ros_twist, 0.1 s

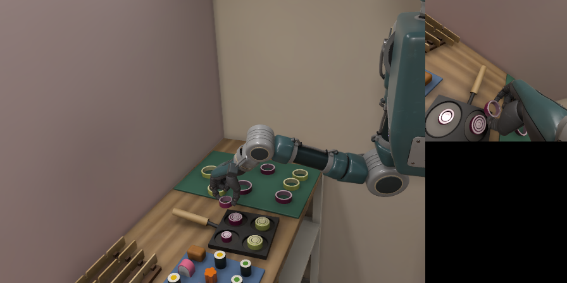R 483 -142 73, 2 -1 -100, 98 -21 2, 21, tips 15 22 124, 15 73 125, 6 43 73, -10 40 65, -22 39 59. Base. Camera 149 622 660, 38 -82 -43, -92 -38 -9

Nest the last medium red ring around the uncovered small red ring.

twist: {linear: {x: -0.059, y: 0.186, z: -0.013}, angular: {x: -0.04, y: -0.07, z: 0.25}}
gripper: {position: 0.018}
thumb: {thumb_x: 0.000, thumb_y: 0.000, thumb_z: 0.000}
index: {index_x: 0.000, index_y: 0.000, index_z: 0.000}
middle: {middle_x: 0.000, middle_y: 0.000, middle_z: 0.000}
ring: {ring_x: 0.000, ring_y: 0.000, ring_z: 0.000}
little: {little_x: 0.000, little_y: 0.000, little_z: 0.000}
cmd_vel: {linear: {x: 0.000, y: 0.000}, angular: {z: 0.00}}
